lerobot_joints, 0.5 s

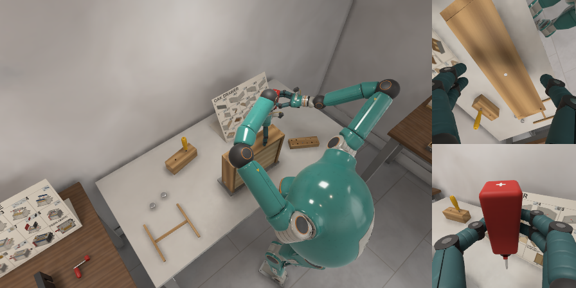R joints 52 135 -60 137 122 23 79, 468 -378 333, 94 26 -24, 27 -96 0, 35, tips 0 -27 145, 12 25 146, -12 25 145. L joints 136 25 -78 77 120 -95 34, 390 -113 360, 0 0 -100, -66 75 0, 110, tips 0 64 145, 12 -63 147, -12 -63 147. Torso joints 450. Base. Camera 42 684 1403, 37 -47 -80, -79 -61 -2
{"right_j1.pos": 52.4, "right_j2.pos": 134.6, "right_j3.pos": -60.3, "right_j4.pos": 137.1, "right_j5.pos": 122.1, "right_j6.pos": 23.0, "right_j7.pos": 79.1, "right_grip.pos": 28, "right_thumb_x.pos": 0.0, "right_thumb_y.pos": -26.7, "right_thumb_z.pos": 144.9, "right_index_x.pos": 11.5, "right_index_y.pos": 25.2, "right_index_z.pos": 146.0, "right_middle_x.pos": -11.5, "right_middle_y.pos": 25.0, "right_middle_z.pos": 145.3, "left_j1.pos": 136.4, "left_j2.pos": 25.2, "left_j3.pos": -77.8, "left_j4.pos": 77.2, "left_j5.pos": 120.2, "left_j6.pos": -94.5, "left_j7.pos": 34.3, "left_grip.pos": 87, "left_thumb_x.pos": 0.0, "left_thumb_y.pos": 63.9, "left_thumb_z.pos": 145.3, "left_index_x.pos": 11.5, "left_index_y.pos": -62.7, "left_index_z.pos": 146.9, "left_middle_x.pos": -11.5, "left_middle_y.pos": -63.2, "left_middle_z.pos": 147.0, "t1.pos": 450.2, "forward.pos": 0.0, "left.pos": 0.0, "turn_left.pos": 0.0}

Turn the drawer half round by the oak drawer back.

{"right_j1.pos": 52.4, "right_j2.pos": 134.7, "right_j3.pos": -60.2, "right_j4.pos": 137.1, "right_j5.pos": 122.1, "right_j6.pos": 22.9, "right_j7.pos": 79.2, "right_grip.pos": 16, "right_thumb_x.pos": 0.0, "right_thumb_y.pos": 15.3, "right_thumb_z.pos": 122.8, "right_index_x.pos": 11.5, "right_index_y.pos": -9.5, "right_index_z.pos": 130.1, "right_middle_x.pos": -11.5, "right_middle_y.pos": -11.9, "right_middle_z.pos": 125.6, "left_j1.pos": 136.1, "left_j2.pos": 30.0, "left_j3.pos": -83.9, "left_j4.pos": 81.4, "left_j5.pos": 121.8, "left_j6.pos": -89.8, "left_j7.pos": 60.7, "left_grip.pos": 87, "left_thumb_x.pos": 0.0, "left_thumb_y.pos": 63.6, "left_thumb_z.pos": 145.5, "left_index_x.pos": 11.5, "left_index_y.pos": -62.2, "left_index_z.pos": 146.8, "left_middle_x.pos": -11.5, "left_middle_y.pos": -63.0, "left_middle_z.pos": 146.8, "t1.pos": 450.3, "forward.pos": 0.0, "left.pos": 0.0, "turn_left.pos": 0.0}
